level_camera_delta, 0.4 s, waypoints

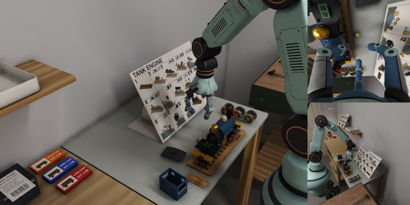R 160 608 924, -1 100 0, -33 0 94, 51, tips 0 -34 147, 29 17 147, -29 17 146. Base. Camera 744, -2 52 85, 100 3 0

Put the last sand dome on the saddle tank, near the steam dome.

R493540501499524500501t500500500i500500500m500500500 B500500500
